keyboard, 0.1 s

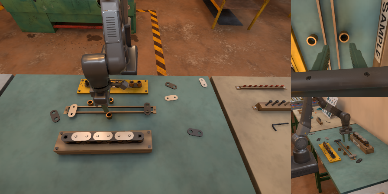R -145 538 351, 0 100 1, 3 1 -100, 39. Base. Camera 626, 4 80 60, 100 -5 0

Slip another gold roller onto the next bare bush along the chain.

> a1 f8 s3
